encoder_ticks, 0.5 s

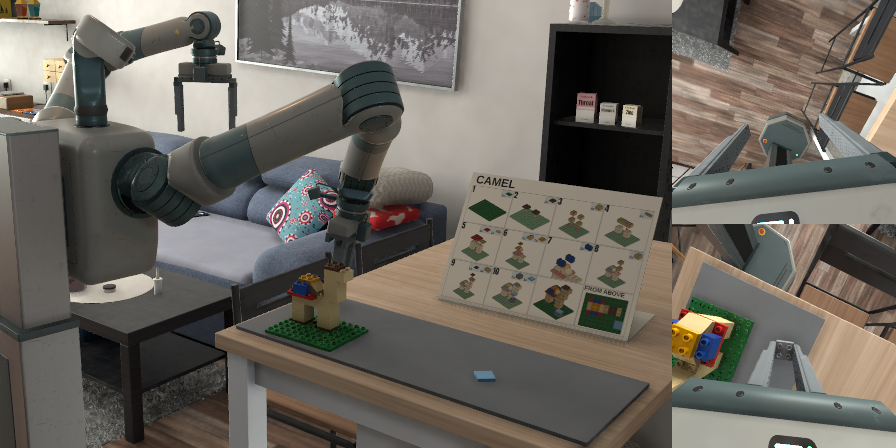R joints -36 126 19 130 -69 51 -67, 422 -329 940, -7 16 -98, 91 41 0, 30. L joints 124 48 -93 105 -62 105 -84, 517 268 1204, 0 0 -100, 58 -82 0, 128. Torso joints 674. Base. Camera -783 -1595 1546, 67 70 -26, 73 -69 1
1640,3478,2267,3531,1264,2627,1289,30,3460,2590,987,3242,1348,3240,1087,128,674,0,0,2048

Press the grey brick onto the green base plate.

1762,3328,2159,3371,1280,2782,1114,0,3460,2590,987,3243,1348,3240,1088,128,674,0,0,2048
